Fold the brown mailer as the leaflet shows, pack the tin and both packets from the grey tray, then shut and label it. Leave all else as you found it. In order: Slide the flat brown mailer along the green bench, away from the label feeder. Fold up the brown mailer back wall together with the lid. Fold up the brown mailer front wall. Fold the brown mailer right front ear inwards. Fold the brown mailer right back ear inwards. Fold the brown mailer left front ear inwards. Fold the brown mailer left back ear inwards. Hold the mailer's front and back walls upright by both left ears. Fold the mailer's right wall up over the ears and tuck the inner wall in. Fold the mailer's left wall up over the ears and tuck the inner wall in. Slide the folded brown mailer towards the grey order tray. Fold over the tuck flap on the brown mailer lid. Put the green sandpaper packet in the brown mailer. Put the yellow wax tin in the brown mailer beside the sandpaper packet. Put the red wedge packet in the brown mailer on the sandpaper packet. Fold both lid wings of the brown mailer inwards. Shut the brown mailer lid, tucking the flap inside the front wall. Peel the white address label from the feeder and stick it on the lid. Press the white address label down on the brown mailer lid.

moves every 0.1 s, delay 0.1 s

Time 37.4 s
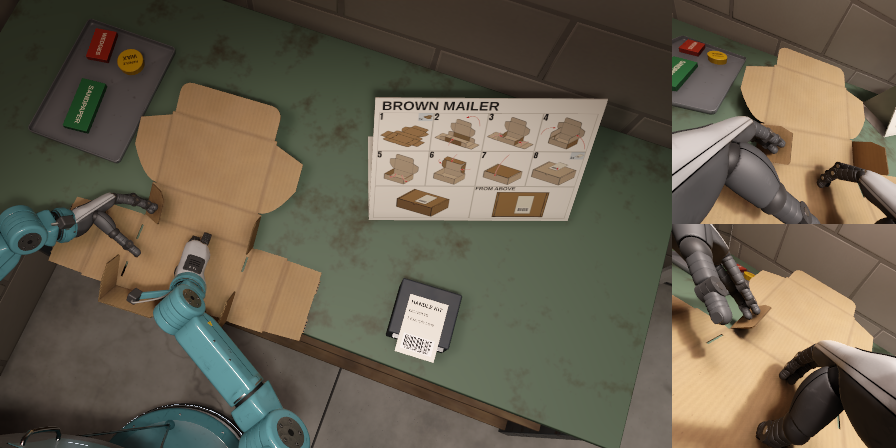C573 R427834329478597510530497595063t515508624i521584625m504587624e477794244 L403817344581551471491462408095t515508624i521399626m504397625e315794281

L468496517491493495500t501482503i499513502m500508500
L486499509496497498500t500501500i500499500m500501500
Lt500502499i500497499m500501500
Lt500510497i500493498m500498500
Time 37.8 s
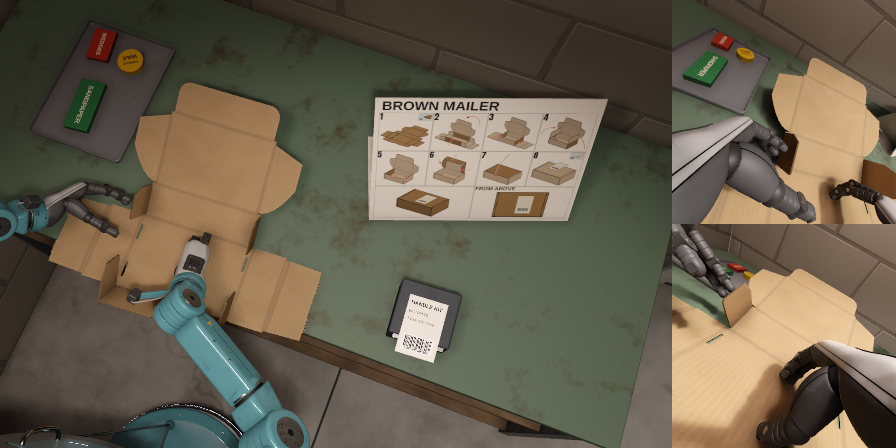C573 R427834329478597510530497595063t515508624i521585625m504587624e477794244 L393815349586544473496454411082t515499626i521404627m504401625e309792280

hold
L500501501t500503499
hold
L500502502
hold
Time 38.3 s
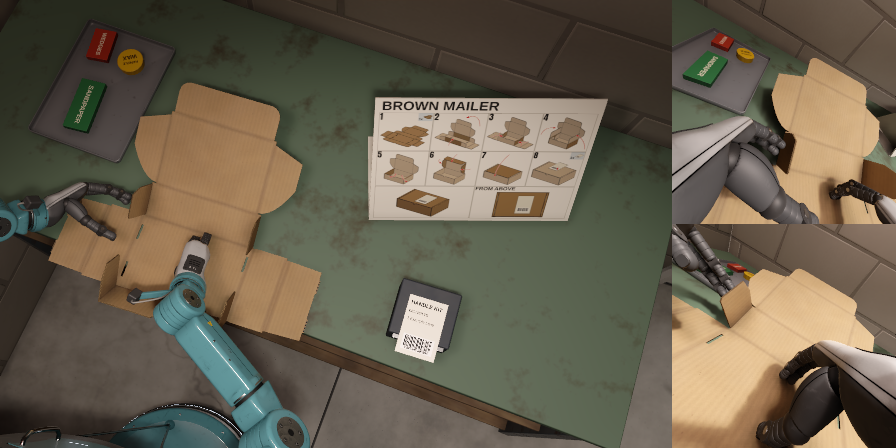C573 R427834329478597510530497595063t515508624i521585625m504587624e477794244 L393815349586544473496454411091t515506624i521401625m504400625e309792280

hold
L501497512501501486500i500499500
L502492523502502472500t500502500i500498500m500498500
L501492525503502469500t500505499i500495499m500494500
